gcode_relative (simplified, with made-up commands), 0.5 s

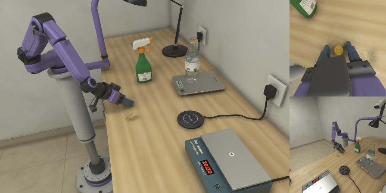R 328 293 921, -33 62 -72, 88 47 0, 57. Camera 1129 261 1493, -81 12 -58, 21 97 -10

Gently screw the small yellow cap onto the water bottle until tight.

G91 G1 X0.1 Y0.5 Z6.3 A0.0 B0.0 C0.3 S20.5
